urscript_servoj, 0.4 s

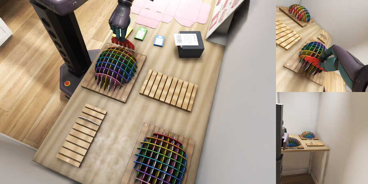R joints -20 33 1 125 116 -52 -28, 408 -16 138, 3 -13 -99, 25 -96 14, 0, tips 15 41 124, 23 54 125, 6 53 125, -10 43 55, -22 42 50. Torso joints 742. Base. Camera 778 -460 754, -23 38 -90, 82 57 3
servoj([-0.3487, 0.5682, 0.0247, 2.1902, 2.0184, -0.9043, -0.4910])
rq_move(255)
set_thumb([0.015, 0.041, 0.124])
set_index([0.023, 0.054, 0.125])
set_middle([0.006, 0.053, 0.125])
set_ring([-0.010, 0.043, 0.055])
set_little([-0.022, 0.042, 0.050])
set_torso([0.742])
set_base([0.000, 0.000, 0.0000])

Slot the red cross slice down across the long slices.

servoj([-0.3650, 0.6631, 0.0080, 2.1798, 1.9531, -0.8664, -0.3987])
set_thumb([0.015, 0.054, 0.119])
set_index([0.022, 0.047, 0.122])
set_middle([0.006, 0.046, 0.121])
set_ring([-0.010, 0.044, 0.055])
